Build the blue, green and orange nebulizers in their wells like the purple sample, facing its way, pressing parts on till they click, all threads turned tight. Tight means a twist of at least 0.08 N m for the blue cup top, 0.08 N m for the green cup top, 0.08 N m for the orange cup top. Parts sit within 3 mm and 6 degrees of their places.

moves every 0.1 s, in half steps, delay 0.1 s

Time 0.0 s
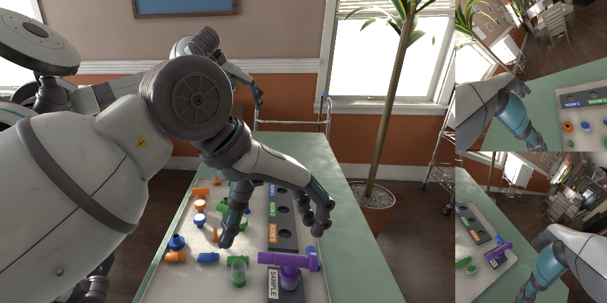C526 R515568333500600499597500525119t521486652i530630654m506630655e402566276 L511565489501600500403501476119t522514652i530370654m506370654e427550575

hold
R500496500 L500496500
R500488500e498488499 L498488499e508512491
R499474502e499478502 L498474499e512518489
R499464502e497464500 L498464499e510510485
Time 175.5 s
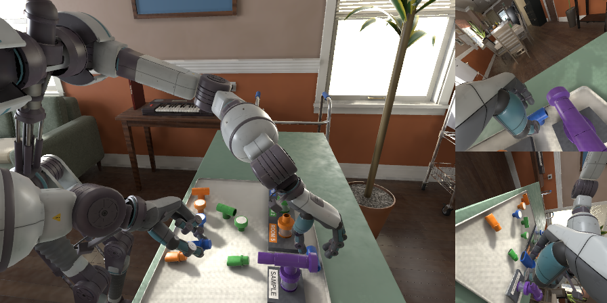C526 R481608366569571489515500599010t521536653i523578655m509556579e363520279 L553627377500600499401500512042t521473653i530411655m506411654e486551489

L502534501
L499528502
L498518499
L500506500
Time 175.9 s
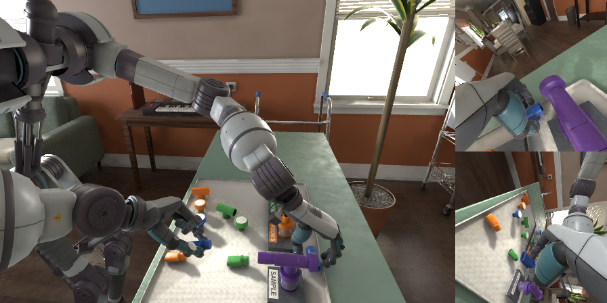C526 R481608366569571489515500599010t521536653i523578655m509556579e363520279 L553634377500600499401500512042t521473653i530411655m506411654e485555487

hold
hold
Rt504517495
Rt504521494i503480493 Lt500498500i500502500m500501500
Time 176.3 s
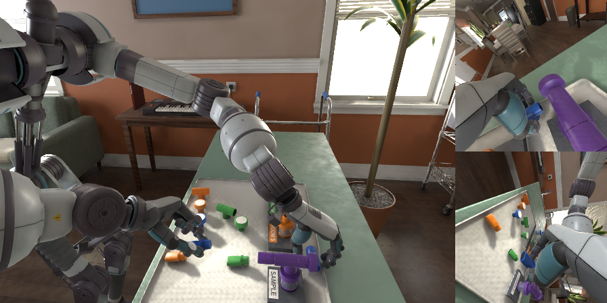C526 R481608366569571489515500599010t521536653i523578655m509556579e363520279 L553635377500600499401500512042t521473653i530411655m506411654e485555487

Rt504525492i504475491 Lt500494500i500505500m500505500
Rt503526491i504474490 Lt500495500i500505500
Rt504527491i505473490 Lt500496500i500505500m500505500
Lt500497500i500505500m500505500
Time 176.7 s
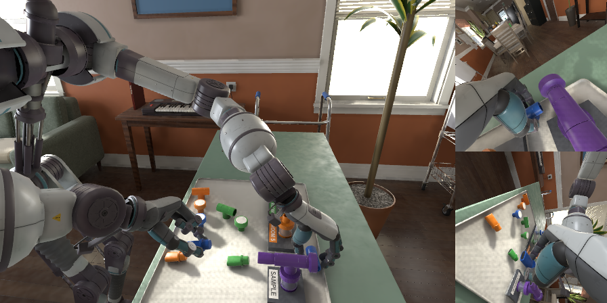C526 R481608366569571489515500599009t522537652i523577655m509556579e363520279 L553635377500600499401500512032t521468653i530416655m506415654e485555487

Lt500497500i500505500m500505500
Lt500497500i500505500m500505500
Lt500496500i500505500m500505500
Lt500496500i500506500m500505500
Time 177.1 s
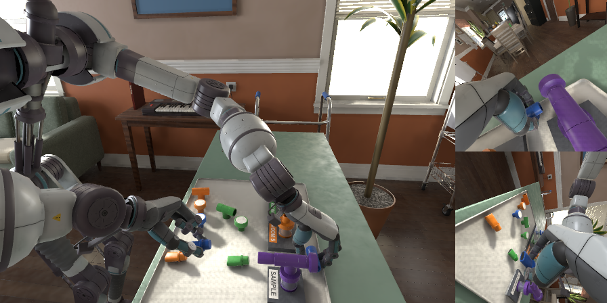C526 R481608366569571489515500599009t522537653i525577655m509556579e363520279 L553635377500600499401500512024t522465653i530421655m506421654e485555487

Lt500499500i500501500m500500499
Lt501489497i500507497m500502498
Lt502479493i500513495m500505497
Lt503472490i500518493m500509497
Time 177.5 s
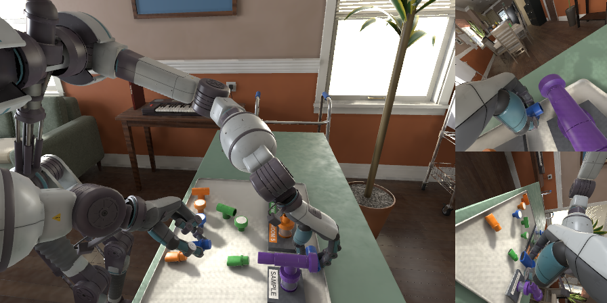C526 R481608366569571489515500599009t522537653i525577655m509556579e363520279 L553635377500600499401500512021t522464653i530423654m506422654e485555487

R502500510 L502492501
R505502522 L501480506500502500500m501509497
R512504546 L499460520500512500500
R517506565 L498444537500522500500e520464568
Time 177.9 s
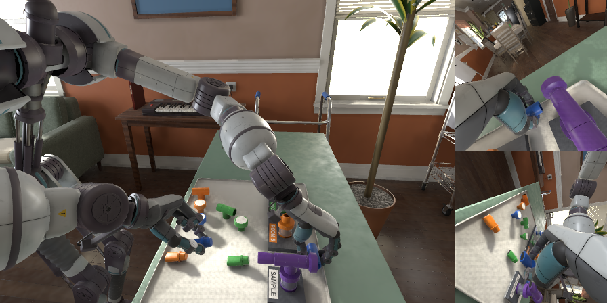C526 R482608369569571489515500599009t522537653i525577655m509556579e365521280 L553632378500600499401501513019t522463653i530424654m506423654e485554488

R522506587 L498426563500536500500e522450603
R525506600e579562520 L497414583500548503500e519442629
R527506607e585570525 L496410597500556503500e512438644
R524508607e589570533 L495412601499562502500e502438641
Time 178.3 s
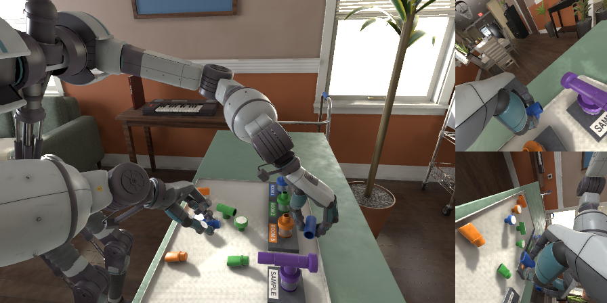C526 R487609387569572489515500599009t522537653i525577655m509556579e379530282 L552616392501600500408501540019t522462652i530424654m506423654e489545508

R525506605e591566540 L494420603499564502500e491440635
R526506604e591564546 L495432604499562504500e484448618
R525510603e589564552 L494458603499560504500e478466603
R526508601500500497500e587560558 L496474600499560504500
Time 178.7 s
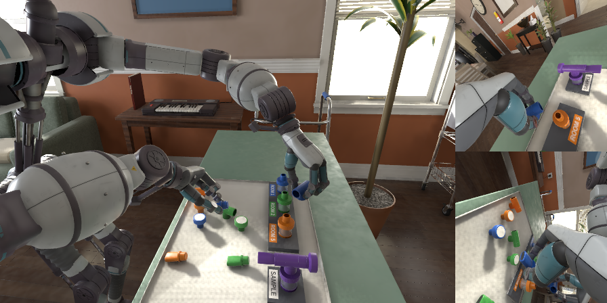C526 R492611409569572489515500599009t522537653i525577655m509556579e398544290 L550601413501600500435501576019t522462652i531424654m506423654e488533535

R525508600e585556561 L495488599500560503500
R525506600e582554567 L496494597500560503500
R525506603e580552573 L496504600500560503500
R524508604t506527491e578550579 L496514603500562503500
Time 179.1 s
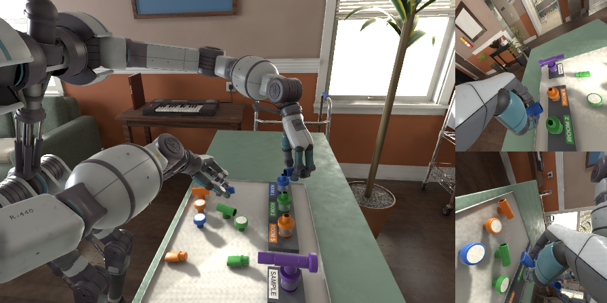C526 R498613430569571489516500599009t522537653i525577655m509556579e416556303 L549599433501600500472500596019t522462652i531424654m506423654e482531551

R526510604e574548583 L495530601500562503500
R526508604e570544588 L494544596500560503500
R526506604e566538590 L494546580500550503500
R525508603e562536592 L496544562500538503500
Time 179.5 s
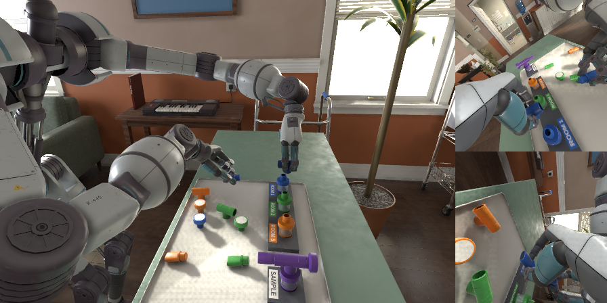C526 R503614452569571489516500599009t524537653i525577655m509556579e432566321 L548605453501600500514500599019t522462652i531424654m506423654e478537558

R521506594e553530587 L497530539500522503500
R518506582e542524575 L498516519502512501500
R515502558e527514555 L501502506
R508502538e515510535
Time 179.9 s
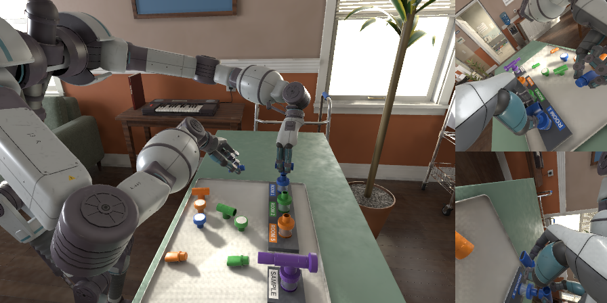C526 R508616471569571489516501599009t524537653i525577655m509556579e443572339 L548610460501600499529500596019t522462652i531424654m506423654e477541558

R505500517e507504516
Re502502504
hold
hold
hold
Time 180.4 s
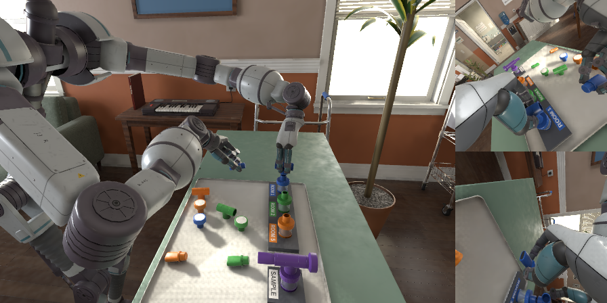C526 R509616474570571489515500599009t524537653i525577655m509556579e445573343 L548610460501600500529500596019t522462652i531424654m506423654e477541558

L500500503496498502500
L500502503493496502500
L500506503494494501500
L500508500497492500500
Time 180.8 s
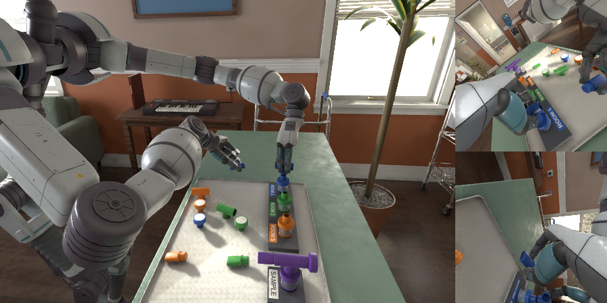C526 R509616474570571489515500599009t524537653i525577655m509556579e445573343 L548611461500600497527503596019t522462652i531424654m506423654e476541559

L500510500500488500500
L498510499500484500500
L498510499500484500500
L500510500500488500500
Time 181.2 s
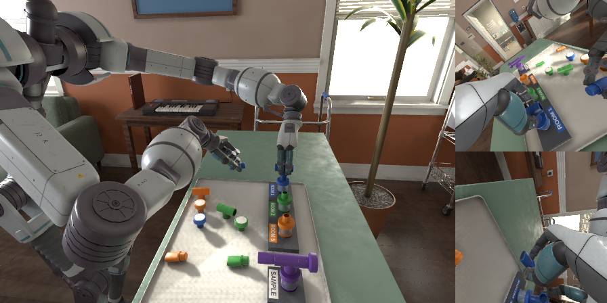C526 R509616474570571489515500599009t524537653i525577655m509556579e445573343 L548613460500600497518503598019t522462652i531424654m506423654e475543561

L502510501498494499500
L500512500
L500512500
L498510499
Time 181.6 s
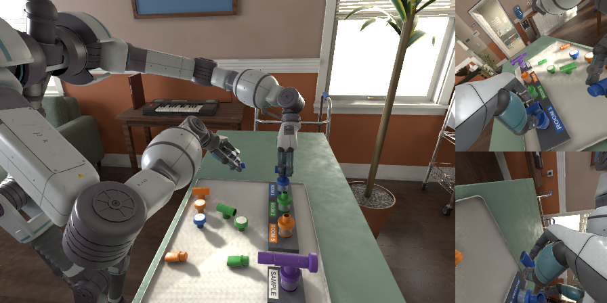C526 R509616474570571489515500599009t524537653i525577655m509556579e445573343 L548615461500600496514504599019t522462652i531424654m506423654e474544562

L500510500
L500508500t504475491i499518493m500510496
hold
hold
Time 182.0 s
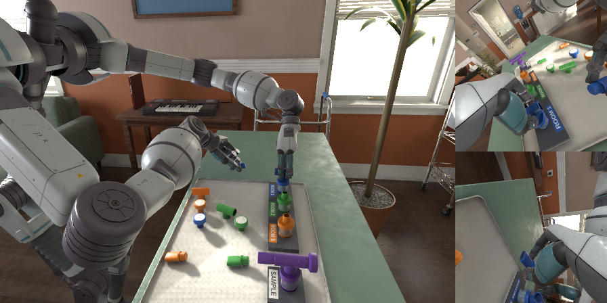C526 R509616474570571489515500599009t524537653i525577655m509556579e445573343 L548617460500600496514504599019t522463652i530424654m506423654e474545562

L500510500
L500516500
L499522502
L500528503502498501500
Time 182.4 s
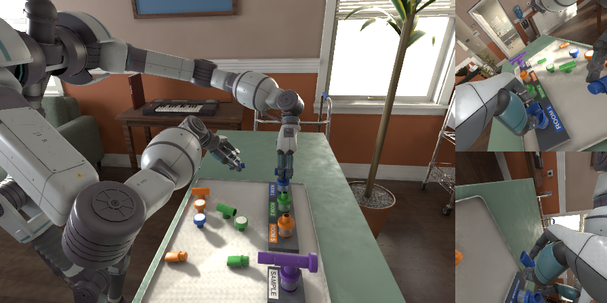C526 R508616474570571489515500599009t524537653i525577655m509556579e445573343 L548617460501600496514504599019t522463652i530424654m506424653e474545562

L500532503
L502534501t502474492i499517494m500508497
hold
R504502501 L500532503
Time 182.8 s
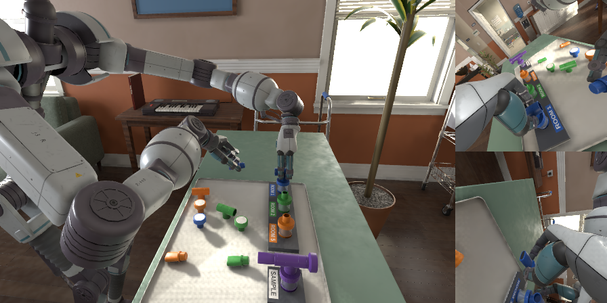C526 R508616474570571489515500599009t524537653i525577655m509556579e445573343 L548617460501600496513503599019t522463652i530424654m506424653e474545561

L500526503
Rt503527491 L500516503
L500510503
L502504501
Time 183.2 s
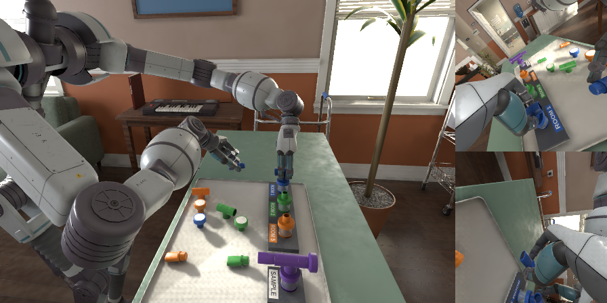C526 R508616474570571489515500599009t523537653i525577655m509556579e445574343 L548617460501600497513503599019t522463652i530424654m505424653e474545561

L502502501
hold
hold
hold
R511500493502500504500
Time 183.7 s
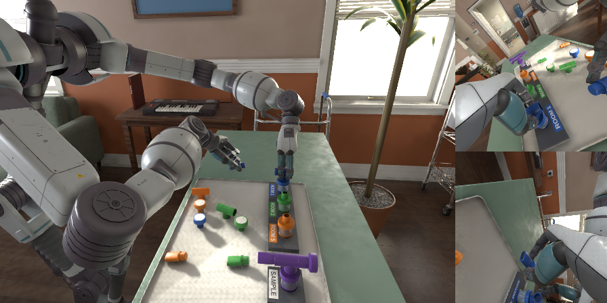C526 R508616474570571489515500599009t523537653i525577655m509556579e445574343 L548617460500600497513503599019t522463652i530424654m505423654e474545562

R524500486504500508500
R547498474507498516500
R565498465510496523500
R585496456513496526500e526426472
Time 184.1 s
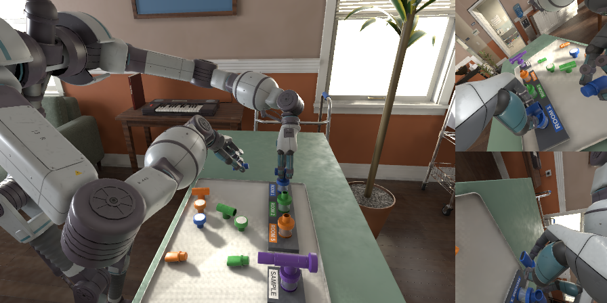C526 R513616472566575491515499599009t523537653i525577655m509556579e446570341 L548617460500600497513503599019t522463652i530424654m505423654e474545562

R589498457513498526500e529424480
R576496467509498520500
R555496477507498513500
R527500489
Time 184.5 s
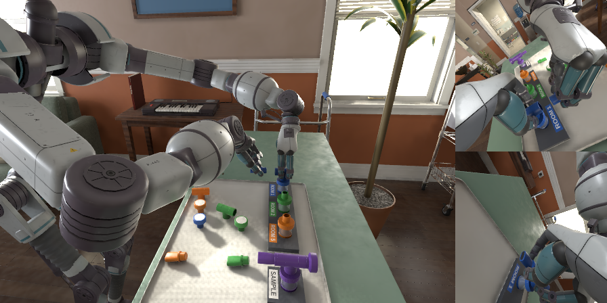C526 R529615464552585499514493599009t523537653i525577655m509556579e452556337 L548617460500600497513503599019t522463652i530424654m505423654e474545562

hold
hold
hold
R503502503500502500500
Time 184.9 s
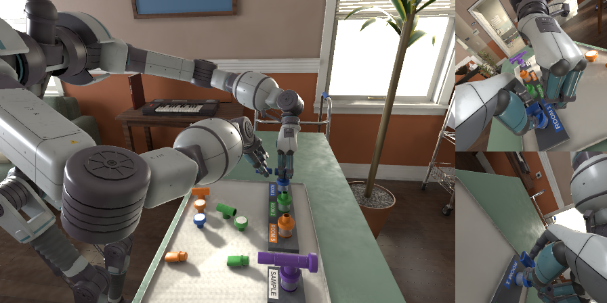C526 R532615462550587500513492599009t523537653i525577655m509556579e453553337 L548617460500600497513503599019t522463652i530424654m505423654e474545562

R506502502500504500500
R507502501
R508502499
R510500498t505527492
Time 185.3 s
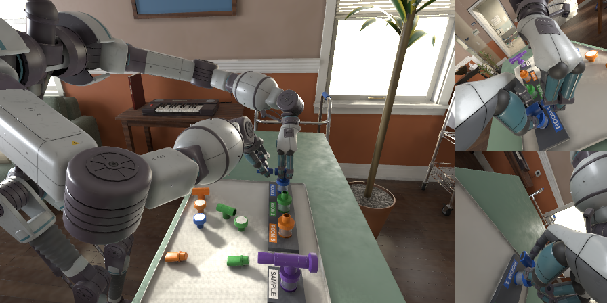C526 R533615463550587500515492599009t523537653i525577655m509556579e453554338 L548617460500600497513503599019t522463652i530424654m505423654e474545562

R508500499
R508500499
R508502499500498500500 L499504502
R508500499500494500500 L497504500500496500500e498494506
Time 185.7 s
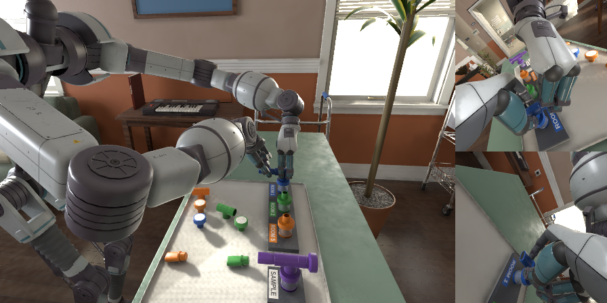C526 R535615462550587500515492599009t524537653i525577655m509556579e454554338 L548617460500600497513503599019t522463652i530424654m505423654e474545562

R508500499500492500500 L497504500500492500500e497492510
R510498498500492500500 L494504501500492500500
R510500498500492500500 L494504501500492500500
R513500497500494500500 L494504501500492500500
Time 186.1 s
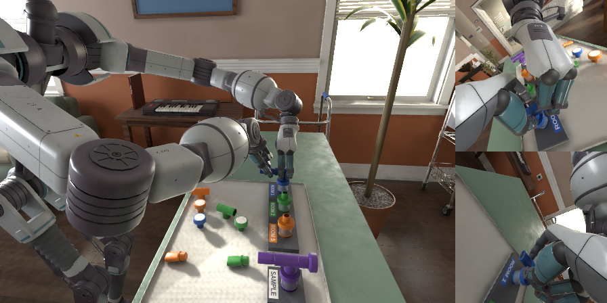C526 R536615462550587502510492599010t526537653i525577655m509556579e455551338 L548617461501600497508503600019t520463652i530424654m505423654e473544563

R513500497500496500500
Rt500526491 L494504501499498502500
L497504500499500502500
R504502498498504499500 L497504500500506500500
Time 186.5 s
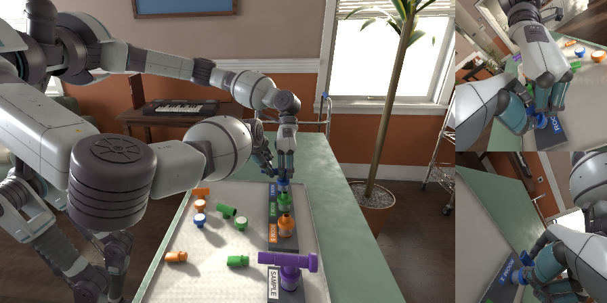C526 R538615462550587504507492599010t526537653i525577655m509556579e456549338 L547617461501600497505503600019t519463652i530425654m505423654e472544564

R503502500498510499500 L500504500500510500500
R500502500500510500500 L501504498500510500500
R500502500501510498500 L503504500499508502500
Lt505474491m501510496
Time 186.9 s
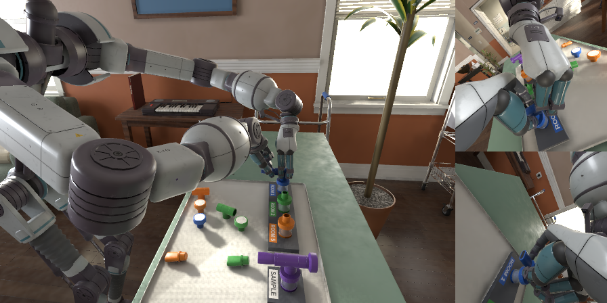C526 R537615462550587501512492599009t525537653i525577655m509556579e455551339 L548617460501600497511503599019t521463652i530424654m505423654e473545563

L500504500500502500500
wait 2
R500500500t501513496i501486495
Rt500501500i500499500
Rt500499500i500501500
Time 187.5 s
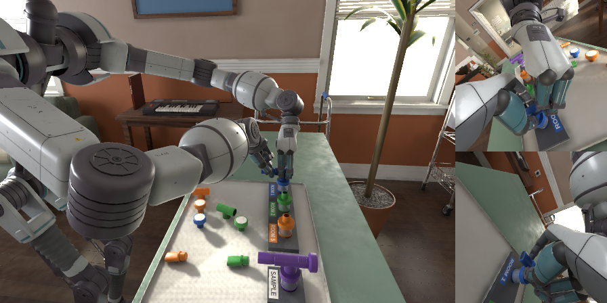C526 R537615462551586500514492599011t524536653i525578655m509556579e454553339 L548617460501600497513503599019t521463652i530424654m506423654e473545562

hold
Ri500501500
Rt500500499
R500494500t500496500i500504500m500500501
R496486499500502500500t499492499i498509499m500499506
R484474492498508499500t498489500i497512499m500498509
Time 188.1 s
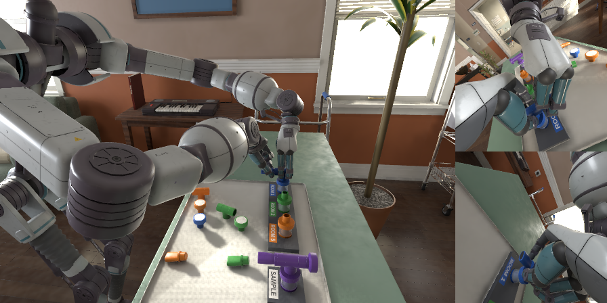C526 R537614462551586500514492599016t524533653i525582655m509556579e454553339 L548617460501600497513503599019t522463652i530424654m506423654e473545562

R467468486498518496500t498489500i497511500m500498509
R451474478497530495500i498508500m500500507e468536479
R437486470495544491500m500501505e462556487
R428494465492554488500
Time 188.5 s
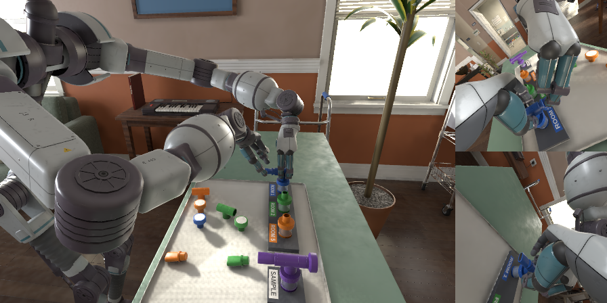C526 R530609458552585490530493595033t522521653i522595655m509554590e450556335 L548617461501600497513503599019t522463652i530424654m506423654e473545562

R421498461490560487500
R422498460487564487500
R420498459486566489500e493556546
R422498460484566492500e505548558
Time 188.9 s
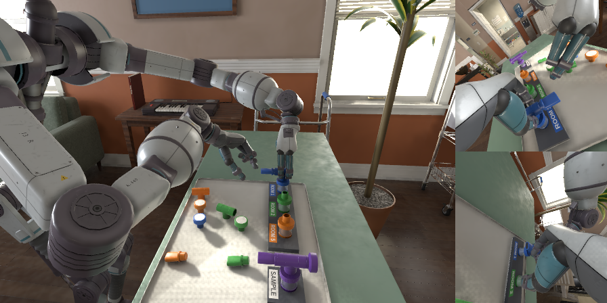C526 R513608448549579463566494575035t522520653i521596654m509555592e443570337 L548617460501600497513503599019t522463652i530424654m506423654e473545562

R426498461482560493500e509542562
R448502476487542497500e508532548
R475502490493522499500e507514529
R491502495494510501500e507504516
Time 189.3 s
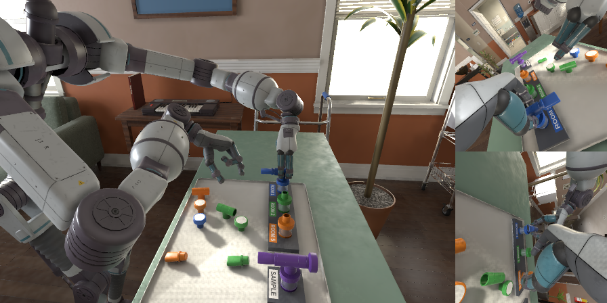C526 R500607440535573442588496548035t522520653i521596654m509555592e443579346 L548617461501600497513503599019t522463652i530424654m506423654e473545562

R494504498496506499500
R494504498497506500500
R494502498497506500500
R494500495497506500500
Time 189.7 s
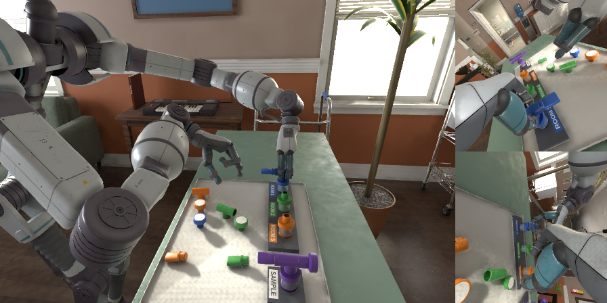C526 R498608440532572439590497544035t522520653i521596654m509555592e444580349 L548617460501600497513503599019t522463652i530424654m506423654e473545562

R494502495497504500500
R494502495497504500500
R494502498499506502500
R494500498500506500500
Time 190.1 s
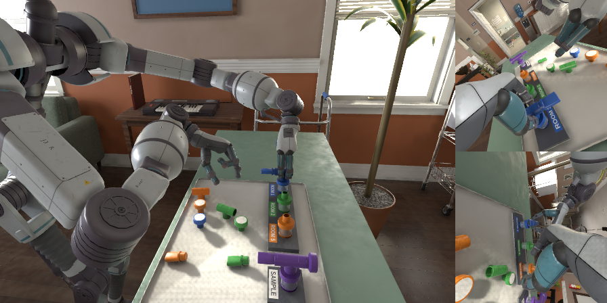C526 R497608438530571437591498541035t522520653i521596654m509555592e444581350 L548617460501600497513503599019t522463652i530424654m506423654e473545562

R494500498498506499500
R494500495498506499500
R494502495497506500500
R494502495497506500500
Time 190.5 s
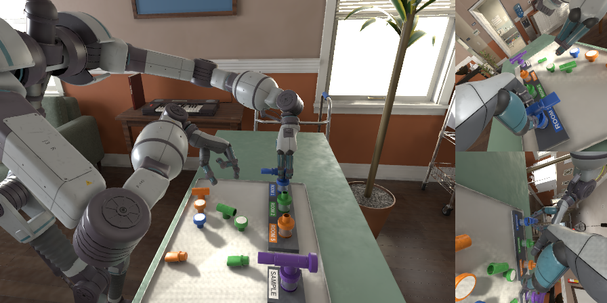C526 R495608438528571435593497537035t522520653i521596654m509555592e444582351 L548617461501600497513503599019t522463652i530424654m506423654e473545562

R494502498
R495500506500504500500e491518514
R496494527504500498500e459570541
R497490536505498497500e421616565
